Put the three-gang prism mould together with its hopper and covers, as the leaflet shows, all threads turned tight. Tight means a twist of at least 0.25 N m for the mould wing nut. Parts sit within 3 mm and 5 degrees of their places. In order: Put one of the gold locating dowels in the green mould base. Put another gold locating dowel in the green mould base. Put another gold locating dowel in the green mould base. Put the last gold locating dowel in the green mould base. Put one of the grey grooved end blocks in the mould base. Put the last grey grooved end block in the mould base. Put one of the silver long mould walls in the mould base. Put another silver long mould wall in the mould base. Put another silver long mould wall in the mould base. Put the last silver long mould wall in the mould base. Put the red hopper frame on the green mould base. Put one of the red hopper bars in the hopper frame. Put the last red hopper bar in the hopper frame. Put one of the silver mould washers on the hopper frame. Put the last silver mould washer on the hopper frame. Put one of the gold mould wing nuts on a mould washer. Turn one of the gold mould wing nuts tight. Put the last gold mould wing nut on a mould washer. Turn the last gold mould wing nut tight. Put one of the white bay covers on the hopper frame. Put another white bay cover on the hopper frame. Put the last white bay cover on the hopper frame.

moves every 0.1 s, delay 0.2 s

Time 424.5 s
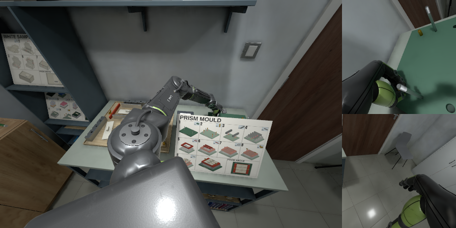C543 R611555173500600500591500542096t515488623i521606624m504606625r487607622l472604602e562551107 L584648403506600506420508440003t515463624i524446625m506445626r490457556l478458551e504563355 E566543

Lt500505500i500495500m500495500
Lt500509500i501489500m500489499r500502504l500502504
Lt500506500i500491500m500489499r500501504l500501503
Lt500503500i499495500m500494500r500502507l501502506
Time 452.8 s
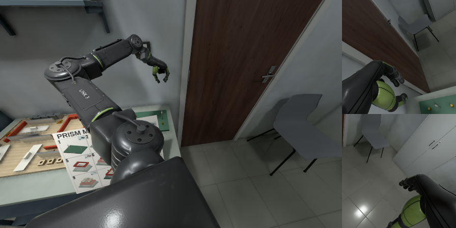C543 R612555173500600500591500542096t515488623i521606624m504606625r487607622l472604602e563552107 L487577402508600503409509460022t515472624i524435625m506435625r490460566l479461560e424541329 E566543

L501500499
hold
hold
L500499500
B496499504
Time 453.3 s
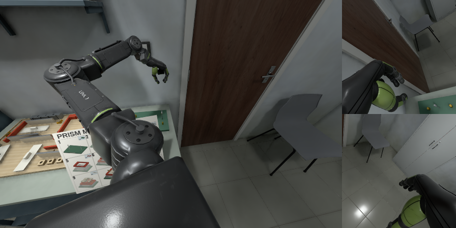C543 R612555173500600500591500542096t515488623i521606624m504606625r487607622l472604602e563552107 L487577402508600503409509459022t515472624i524435625m506435625r490460566l479461560e423541329 E566543

B487498514
B477495525
B467493535
B459491544
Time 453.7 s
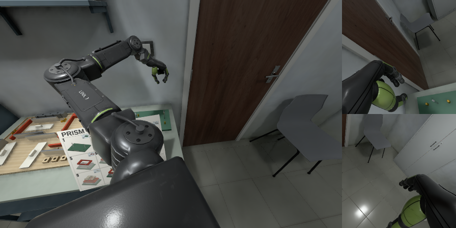C543 R611555173499600500591501542096t515488623i521606624m504606625r487607622l472604602e561551106 L486578401507600503409508459022t515472624i524434625m506435625r490460566l479461560e421541328 E566543

B452489552
B447487558
B444486561
B443486562
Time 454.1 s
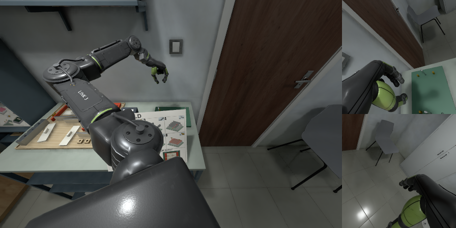C543 R611555172500600500591500542096t515488623i521606624m504606625r487607622l472604602e562552106 L487577401508600503409508459022t515472624i524434625m506435625r490460566l479461560e423541328 E566543

B444486562
B446487559
B451488553
B457490546
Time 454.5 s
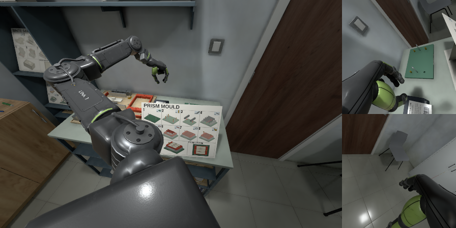C543 R612555173500600500591500542096t515488623i521606624m504606625r487607622l472604602e563552108 L487577402508600504409509459022t515472624i524434625m506435625r490460566l479461560e429541332 E566543

B465492538
B474495528
B485497517
B495499507
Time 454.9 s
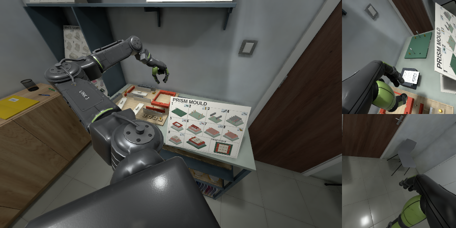C543 R612555173500600500591500542096t515488623i521606624m504606625r487607622l472604602e564551108 L488577402508600504409509459022t515472624i524434625m506435625r490460566l479461560e425541331 E566543

hold
hold
hold
hold
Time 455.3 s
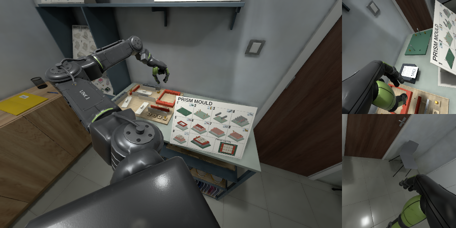C543 R612555173500600500591501542096t515488623i521606624m504606625r487607622l472604602e562551107 L487577402508600503409508459022t515472624i524434625m506435625r490460566l479461560e423541329 E566543

hold
hold
hold
hold
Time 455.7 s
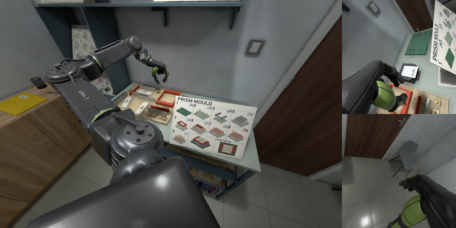C543 R612555173500600500591500542096t515488623i521606624m504606625r487607622l472604602e563552107 L487577402508600504409509459022t515472624i524434625m506435625r490460566l479461560e424541329 E566543

L501510500
L500521499
L500531499
L500540499
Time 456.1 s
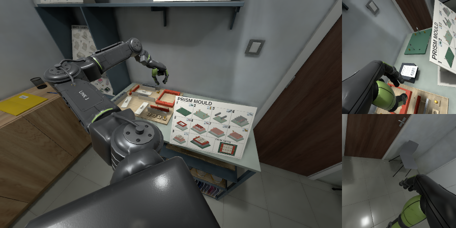C543 R611555173500600500591500542096t515488623i521606624m504606625r487607622l472604602e562552107 L487582402508600503409508459022t515472624i524434625m506435625r490460566l479461560e423542329 E566543

L500545499
L501547499
L501547499
L500547499
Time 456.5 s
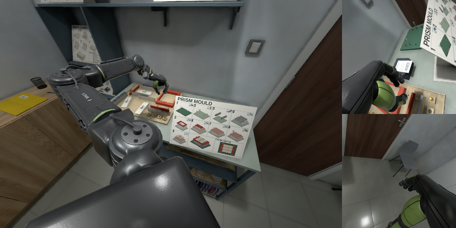C543 R612555173500600500591500542096t515488623i521606624m504606625r487607622l472604602e563552107 L487601401508600503409509459022t515472624i524434625m506435625r490460566l479461560e422546329 E566543

L499546499
L500546499
L500544499
L500539499
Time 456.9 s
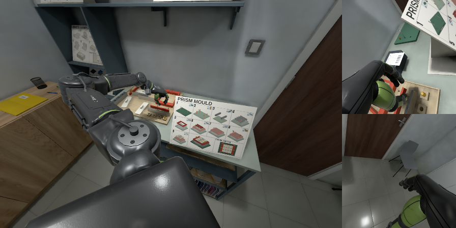C543 R612555173500600500591500542096t515488623i521606624m504606625r487607622l472604602e563552107 L486623401508600503409509459022t515472624i524434625m506435625r490460566l479461560e424552332 E566543

L501529499
L500519500
L500509500
L501502499
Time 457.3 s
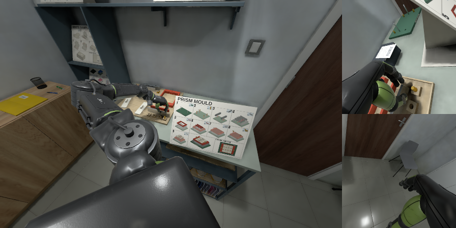C543 R611555173500600500591500542096t515488623i521606624m504606625r487607622l472604602e563552107 L486637401508600503409509459022t515472624i524434625m506435625r490460566l479461560e427558334 E566543

hold
L500499499
hold
hold
L505504495500499499500
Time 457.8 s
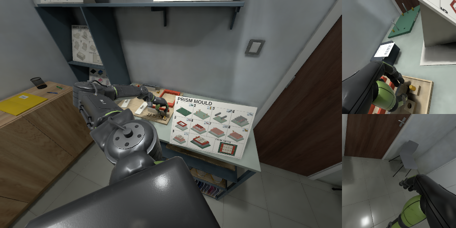C543 R611555173500600500591500542096t515488623i521606624m504606625r487607622l472604602e563552107 L486637401508600503409509459022t515472624i524434625m506435625r490460566l479461560e427558334 E566543

L509510492
L508513493500499499500
L505515496
L502515498
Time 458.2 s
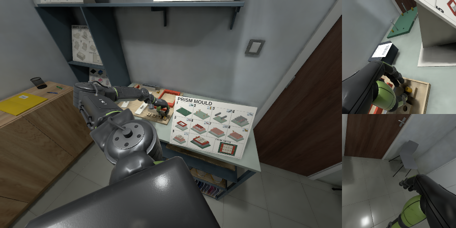C543 R611555173500600500591500542096t515488623i521606624m504606625r487607622l472604602e563552107 L489642399509600503410510458022t515472624i524434625m506435625r490460566l479461560e427559334 E566543

L501513500
L500507500
hold
hold
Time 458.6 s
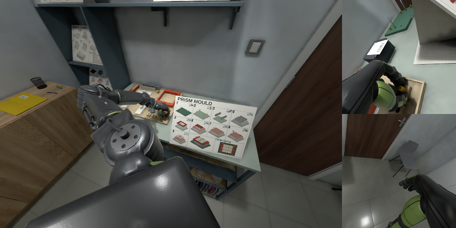C543 R611555173500600500591500542096t515488623i521606624m504606625r487607622l472604602e563552107 L489647398509600503410510458022t515472624i524434625m506435625r490460566l479461560e428562335 E566543

hold
Lt500496500i500505500m500505500
hold
Li500505500m500505500
Lt500497500i500505500m500505500
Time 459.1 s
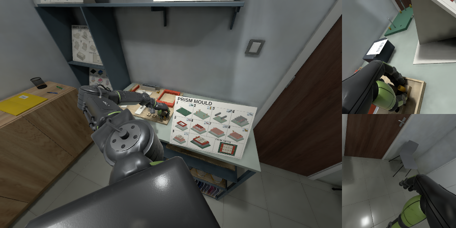C543 R611555173500600500591500542096t515488623i521606624m504606625r487607622l472604602e563552107 L489647399509600503410510458016t515469624i524438626m506438625r490460566l479461560e428562335 E566543

Lt500497500i500505500m500505500
Lt500497501i500506500m500505500
Lt500497501i500506500m500505500
Lt500498500i500503500m500500499
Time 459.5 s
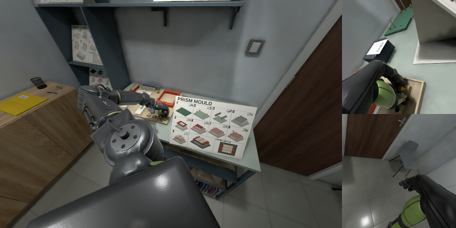C543 R611555173500600500591500542096t515488623i521606624m504606625r487607622l472604602e563552107 L489647399509600503410510457007t515466624i524444626m506444626r490460566l479461560e428562335 E566543

Lt500493497i499503498m500503498r500500499l500500499
Lt501487495i498505497m499506497r500500497l500500498
Lt502486495i498507497m499508497l501500497
Lt501490497i499506498m499506498r500500497l501499497
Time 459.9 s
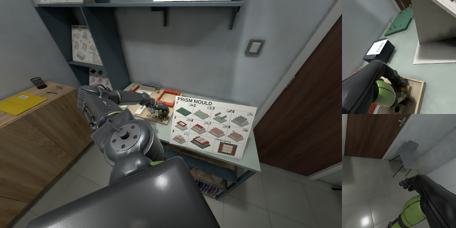C543 R611555173500600500591500542096t515488623i521606624m504606625r487607622l472604602e563552107 L489647398509600503410510458004t515464624i524445625m506445625r490460565l478461559e428562335 E566543

L501496499r500500497
L501490499t501490496i498507497r500500497l501499498
L501484499t501488496i498508497m500505497r500500497l500500498
L501479500l500500498
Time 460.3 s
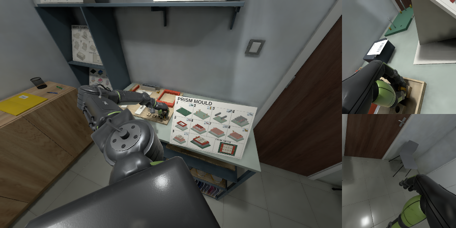C543 R611555173500600500591500542096t515488623i521606624m504606625r487607622l472604602e563552107 L489644398509600503410510458002t515463624i524446625m505446625r490460561l479460555e428561335 E566543

L500469500r500499497l500500498
L500458499m500505498l500499498
L501450499t501487496i498509497m500506498
L501445499t501485495m500507497r500499499l500499499
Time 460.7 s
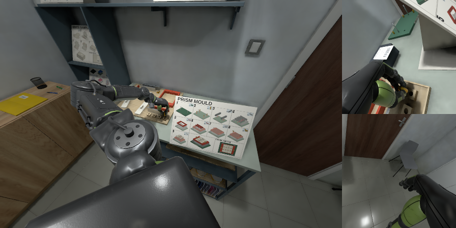C543 R611555173500600500591500542096t515488623i521606624m504606625r487607622l472604602e563552107 L489632398509599504410510458002t515463624i524446625m506446625r490459558l479460553e425555332 E566543

L502444500i497510496r500499499l500499499e494477491
L502444500r500499499
L501445500r500499499
L501445500
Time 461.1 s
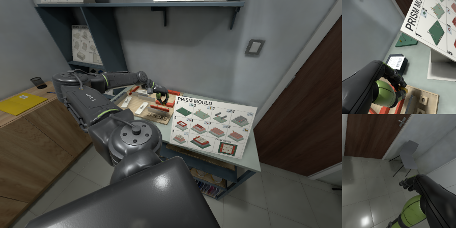C543 R612555173500600500591500542096t515488623i521606624m504606625r487607622l472604602e563551107 L489607398509600504410510458001t515463624i524446626m506447625r490458557l478459551e422545328 E566543

L501446500
L501447500
L501455499
L501467500500499499500
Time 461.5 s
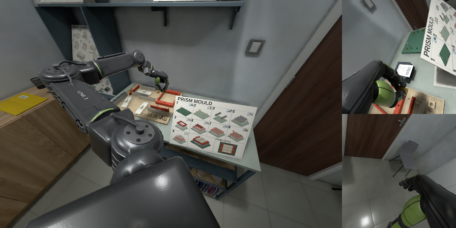C543 R612555173500600500591500542096t515488623i521606624m504606625r487607622l472604602e563551107 L489584398509600504410510458001t515463624i524446626m506447625r490458556l478459551e422540327 E566543

L501480500
L501492500
hold
hold
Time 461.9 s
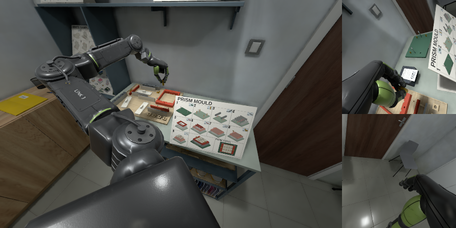C543 R612555173500600500591500542096t515488623i521606624m504606625r487607622l472604602e563551107 L489574398510599504410511457001t515463624i524446626m506447625r490458556l478459551e422538327 E566543

hold
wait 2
B505500495
B515501486
B526502475
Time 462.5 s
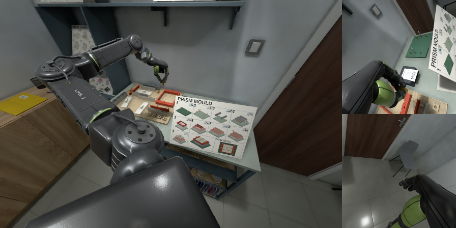C543 R612555173500600500591500542096t515488623i521606624m504606625r487607622l472604602e564551108 L490574398510599504410511457001t515463624i524446626m506447625r490458556l478459551e423538327 E566543

B535502466
B544502458
B551502452
L501498498500500501500 B556502447
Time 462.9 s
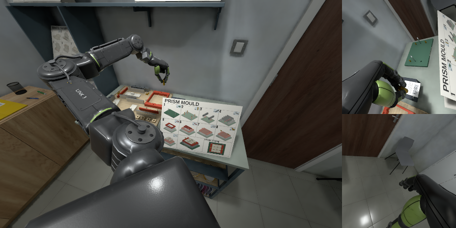C543 R613555173500600500591500542096t515488623i521606624m504606625r487607622l472604602e564551108 L491575399510599504410511457001t515463624i524446626m506447625r490458556l478459551e424538328 E566543

B559502443
L500498498 B561502441
B561502441
B560502443
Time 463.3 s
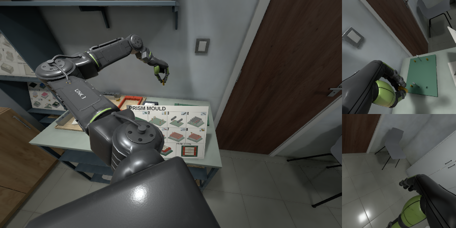C543 R612555173500600500591500542096t515488623i521606624m504606625r487607622l472604602e563551107 L490574398509599504410510457001t515463624i524446626m506447625r490458556l478459551e423538327 E566543

B556501446
B550501451
B542502459
B534502467
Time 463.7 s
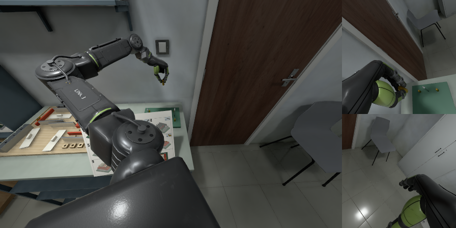C543 R611555172500600500591500542096t515488623i521606624m504606625r487607622l472604602e562551106 L489575398509600503410510457001t515463624i524446626m506447625r490458556l478459551e421538326 E566543

L496498498500500499500 B525501476
B515501485
hold
hold
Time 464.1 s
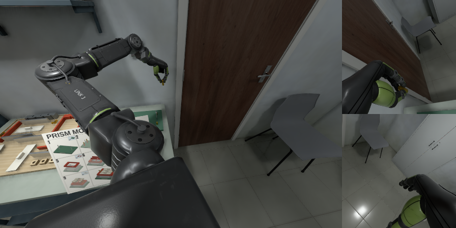C543 R611555172500600500591500542096t515488623i521606624m504606625r487607622l472604602e561552106 L489574398509600503410510457001t515463624i524446626m506447625r490458556l478459551e420538326 E566543

hold
hold
hold
hold
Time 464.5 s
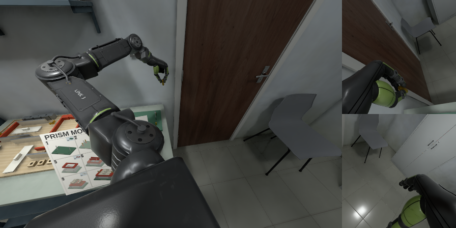C543 R612555173500600500591500542096t515488623i521606624m504606625r487607622l472604602e563551108 L490574398510599503410510457001t515463624i524446626m506447625r490458556l478459551e423538327 E566543

hold
Li497511496r499499500
hold
hold
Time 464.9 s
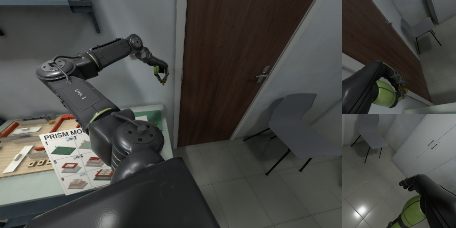C543 R611555173500600500591500542096t515488623i521606624m504606625r487607622l472604602e563551107 L489574398510599503410510457001t515463624i524446626m506447625r490457556l478459551e422538327 E566543

L497498503500496500500
L493496507500491500500
L489495511500487500500
L486494514501484500500
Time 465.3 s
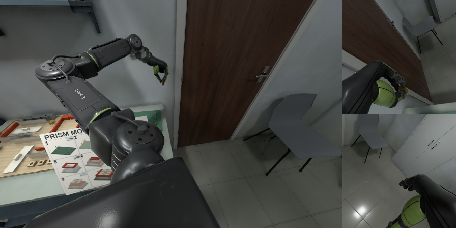C543 R611555173500600500591500542096t515488623i521606624m504606625r487607622l472604602e563551107 L487574401510599504414510449001t515463624i524446626m506447625r490457556l478459551e422537326 E566543

L484494515501483500500
L484494514500482500500
L484495513500482501500
L485496513501482501500
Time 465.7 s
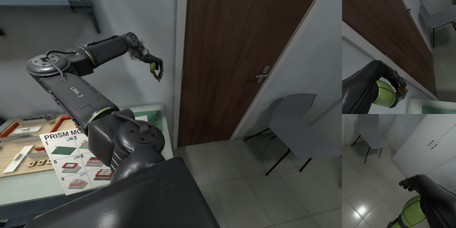C543 R612555173500600500591500542096t515488623i521606624m504606625r487607622l472604602e563551107 L480572407508599506431510428001t515463624i524446626m506447625r490457556l478459551e422532324 E566543

L485497513501482500500
L485497512500482500500
L485498511500482501500
L485498510501482501500e508479497
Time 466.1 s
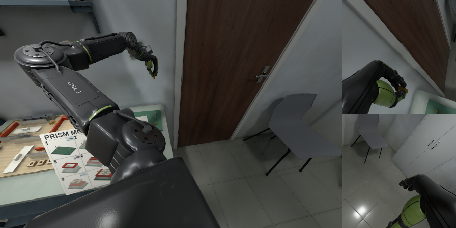C543 R612555173500600500591500542096t515488623i521606624m504606625r487607622l472604602e563551107 L473571412506600508450510414001t515463624i524446626m506447625r490457556l478459551e423526322 E566543

L485499509501482500500e509479497
L486500508500482500500
L486501508500482500500
L486502507501482500500i497512495m500506497
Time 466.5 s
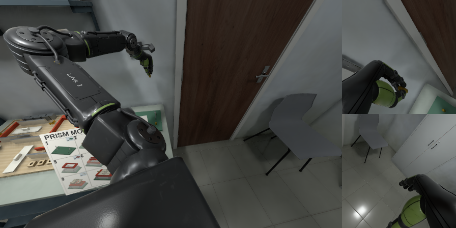C543 R612555173500600500591500542096t515488623i521606624m504606625r487607622l472604602e563551107 L465571417503600509479509403001t515463624i524446626m506447625r490457556l478459551e426518321 E566543

L485504505501482501500
L486505504500482501500
L487506502500482500500
L487508500500482500500
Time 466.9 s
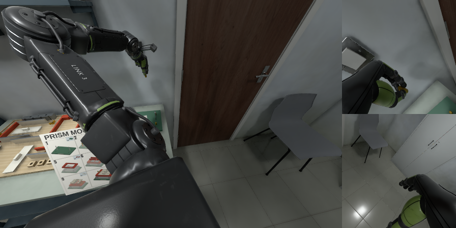C543 R612555173500600500591500542096t515488623i521606624m504606625r487607622l472604602e563551107 L459573420500600510506510401001t515463624i525447626m506447625r490457556l478459551e432511322 E566543

L487510498500482500500
L487511497500481500500e517488505
L487513495500481500500
L488515492500482501500
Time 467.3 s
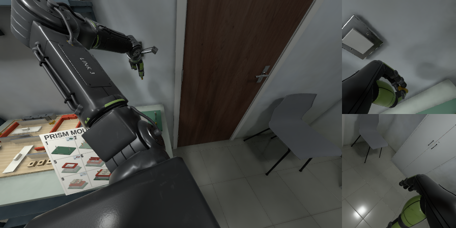C543 R612555173500600500591500542096t515488623i521606624m504606625r487607622l472604602e563551107 L453578419498600509530509405001t515463624i525447626m506447625r490457556l478459551e438506323 E566543

L489516491500482501500
L489517490500482500500
L489519488500482500500
L488520486500482500500
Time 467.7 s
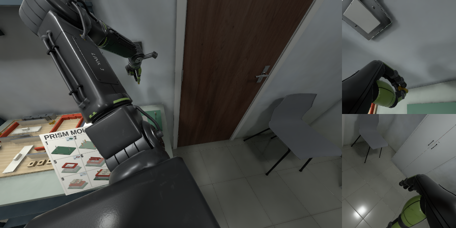C543 R611555173500600500591500542096t515488623i521606624m504606625r487607622l472604602e563551107 L447586414495600508558509419001t515463624i525447626m506447625r490457556l478459551e443504326 E566543

L489521484500482500500
L490521483500482500500
L490523482500482500500
L490524481500482500500
